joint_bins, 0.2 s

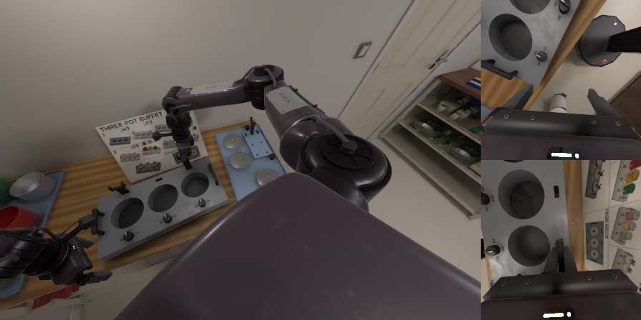R joints 81 41 -97 75 -65 3 58, 576 -212 166, 9 19 -98, 92 -40 0, 11. L joints 110 42 -127 112 -62 5 -113, 435 193 215, 0 -1 -100, -100 -1 0, 110. Torso joints 919. Base. Head -49 55. Camera 104 -55 759, 37 -43 -82, -76 -65 0

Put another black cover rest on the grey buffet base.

126 127 128 126 130 128 127 0 128 128 128 128 128 128 128 255 128 128 128 128 128 128
